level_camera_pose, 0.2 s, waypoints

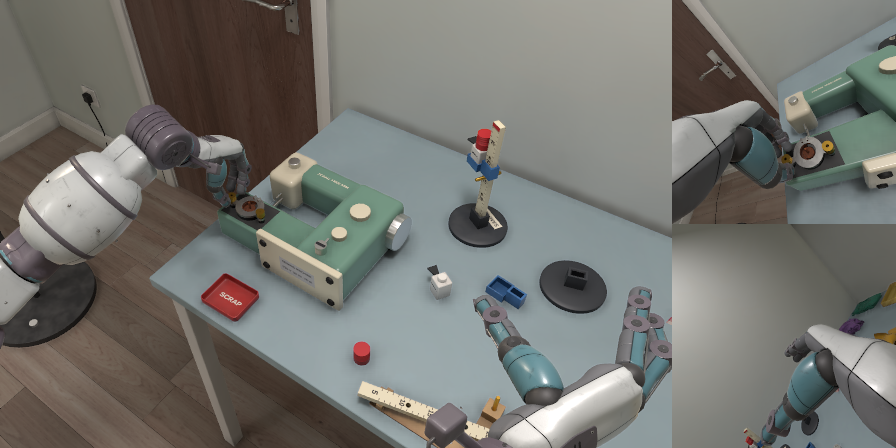R 209 481 338, 12 15 98, 99 -13 -10, 119, tips 21 -14 152, 30 130 154, 6 130 155. L -234 822 876, 2 100 1, -42 2 -91, 21, tips 21 -37 153, 34 -79 154, 9 -79 154. Base. Camera 931, -2 72 69, 100 2 0
R552620334512515598599487490119t500500500i500500500m500500500 L441706469502600501458502409021t500500500i500500500m500500500 B500500500

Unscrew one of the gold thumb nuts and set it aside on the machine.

L441706469502600501451502413021i500499500m500499500
